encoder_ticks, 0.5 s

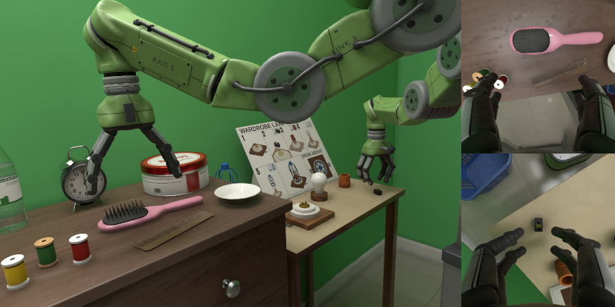R joints 29 1 42 45 146 107 43, 472 -413 52, 0 0 -100, 27 96 0, 43, tips 18 -30 147, 18 29 147, -18 29 147, -18 -29 147. L joints 46 -41 91 68 107 163 151, 308 432 268, 0 0 -100, 0 -100 0, 126, tips 18 74 147, 18 -74 147, -18 -74 147, -18 74 147. Torso joints 830. Base. Camera -263 511 419, 88 -43 -22, -45 -89 -7
2377,2057,2527,2563,3710,3266,2536,43,18,-30,147,18,29,147,-18,29,147,-18,-29,147,2572,1576,3083,2825,3261,3903,3761,126,18,74,147,18,-74,147,-18,-74,147,-18,74,147,830,0,0,2048

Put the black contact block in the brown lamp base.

2375,2058,2518,2564,3715,3251,2545,44,18,-30,147,18,30,147,-18,30,147,-18,-30,147,2572,1576,3083,2825,3261,3903,3761,126,18,74,147,18,-74,147,-18,-74,147,-18,74,147,830,0,0,2048
